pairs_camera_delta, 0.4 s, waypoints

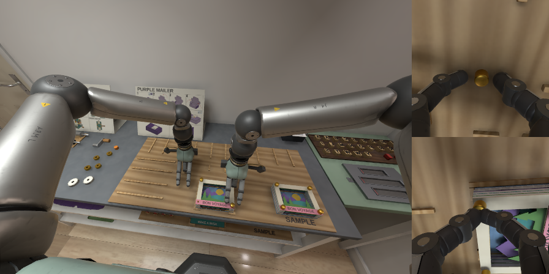R 111 182 571, 0 70 71, -12 71 -70, 0, tips 0 -7 144, 23 84 142, 0 5 145, -23 83 143. L -89 147 686, 0 74 68, 11 -67 73, 26, tips 0 23 145, 23 -103 129, 0 -21 147, -23 -102 129. Base. Camera 604, 0 -73 -68

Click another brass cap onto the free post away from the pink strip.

R: position x=+1 y=-2 z=-4 rotation rx=-0.8 ry=-0.1 rz=+0.0 grip=+10 thumb thumb_x=+0 thumb_y=-11 thumb_z=+1 index index_x=+0 index_y=+11 index_z=-7 middle middle_x=+0 middle_y=+10 middle_z=+1 ring ring_x=+0 ring_y=+15 ring_z=-10 | L: position x=+0 y=-1 z=+2 grip=-11 thumb thumb_x=+0 thumb_y=-5 thumb_z=+0 index index_x=+0 index_y=+0 index_z=+0 middle middle_x=+0 middle_y=+5 middle_z=+0 ring ring_x=+0 ring_y=+0 ring_z=+0 | base forward=+0 left=+0 turn_left=+0.0
